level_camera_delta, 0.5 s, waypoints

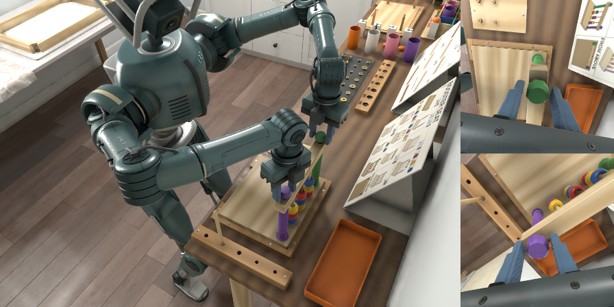R 79 711 556, -1 100 1, 82 0 57, 39. L 196 710 740, 0 100 1, 76 1 -65, 39. Base. Camera 943, -5 72 70, 100 7 0

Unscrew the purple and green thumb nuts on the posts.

R500500500499629500500 L500500500499630501500 B500500500
